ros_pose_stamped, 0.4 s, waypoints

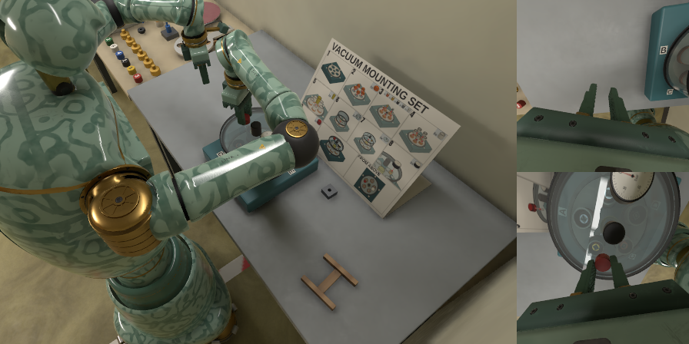R 439 13 160, 1 0 -100, -88 -48 -1, 27. L 429 225 165, 1 0 -100, -33 -95 -1, 23. Base. Camera 122 -597 842, 29 51 -81, 83 -56 -6
right_pose: {position: {x: 0.4389, y: 0.0131, z: 0.1597}, orientation: {x: -0.860, y: 0.510, z: -0.007, w: 0.002}}
right_gripper: {position: 0.0266}
left_pose: {position: {x: 0.4293, y: 0.2247, z: 0.1651}, orientation: {x: -0.986, y: 0.165, z: -0.007, w: 0.002}}
left_gripper: {position: 0.0232}
base: {forward: 0.0000, left: 0.0000, turn_left: 0.000}

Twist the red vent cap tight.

right_pose: {position: {x: 0.4384, y: 0.0140, z: 0.1512}, orientation: {x: -0.682, y: 0.732, z: -0.004, w: 0.003}}
right_gripper: {position: 0.0158}
left_pose: {position: {x: 0.4301, y: 0.2247, z: 0.1647}, orientation: {x: -0.986, y: 0.165, z: -0.006, w: 0.002}}
base: {forward: 0.0000, left: 0.0001, turn_left: 0.000}
